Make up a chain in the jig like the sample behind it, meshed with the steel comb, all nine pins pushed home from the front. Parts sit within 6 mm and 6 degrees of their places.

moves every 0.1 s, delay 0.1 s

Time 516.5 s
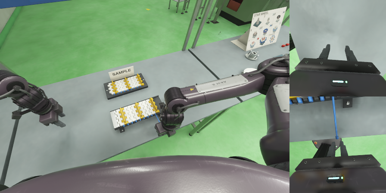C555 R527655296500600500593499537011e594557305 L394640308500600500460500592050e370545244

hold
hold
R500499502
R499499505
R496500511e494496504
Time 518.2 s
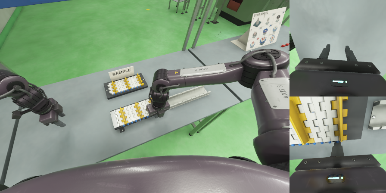C555 R517655321501600498593499538000e582555311 L394640308500600500460500592050e370545244

hold
hold
R499498504
R501498498502501501540
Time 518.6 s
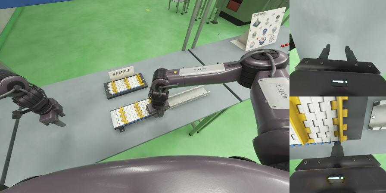C555 R517655321501600498593499538000e581555312 L394640309500600500460500592050e370545245

R502497493502500501540
R503494489502500501540
R501487485501500501540
R498479482500500500540e500488501
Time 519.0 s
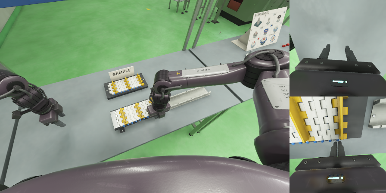C555 R518654318500600500593500537010e585555309 L394641308500600500460500592050e370545243

R496472480500500500535e494476503 Le501499504
R495469479e494472502
R495472480e494474501
R496477483e493477501
